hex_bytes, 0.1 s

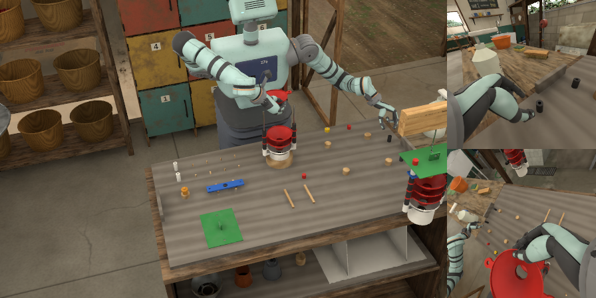R 134 977 1496, 48 39 78, 40 70 -60, 0, tips 13 35 104, 20 44 105, 5 44 105. L 596 1237 1657, -2 81 -58, -100 0 3, 18, tips 12 -18 105, 13 -60 105, 5 -37 62. Base. Camera 1306, -5 62 79, 100 8 0

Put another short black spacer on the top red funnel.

7B687985C7E8803818FFF8008008008008008008008008007FD7FB801800800800C73800800800800800800800800800800800800
